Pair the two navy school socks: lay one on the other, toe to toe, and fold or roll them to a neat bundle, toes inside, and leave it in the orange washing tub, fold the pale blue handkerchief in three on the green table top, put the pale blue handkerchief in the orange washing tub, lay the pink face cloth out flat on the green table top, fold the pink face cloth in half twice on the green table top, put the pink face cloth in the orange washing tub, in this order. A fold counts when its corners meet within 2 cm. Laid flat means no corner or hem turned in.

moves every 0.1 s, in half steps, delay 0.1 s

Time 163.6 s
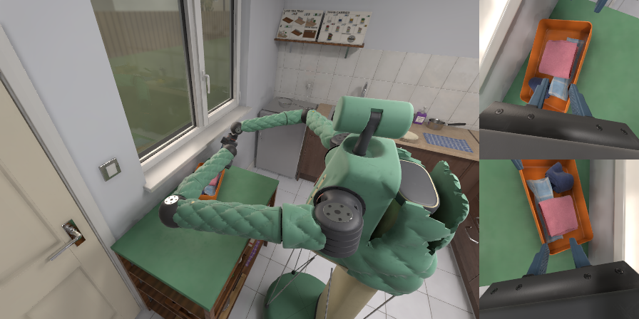C536 R480714553454585475412458521040e630650585 L475714515463585538591542493040e451655376

hold
hold
hold
hold
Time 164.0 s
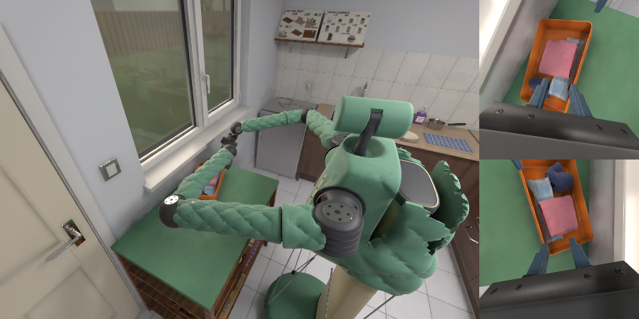C536 R480714553454585475412458521040e630650585 L474714515463585538591542493040e451655376

hold
hold
hold
hold
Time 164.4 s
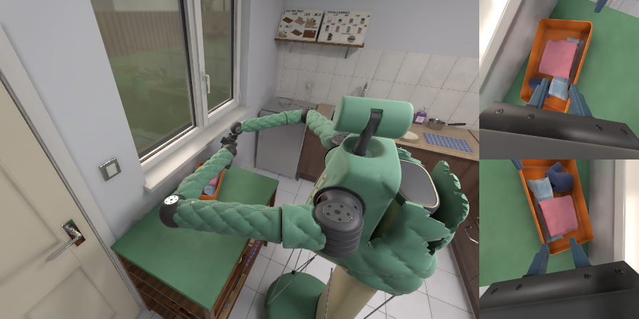C536 R480714553454585475412458521040e630650585 L474714515463585538591542493040e451655376

done
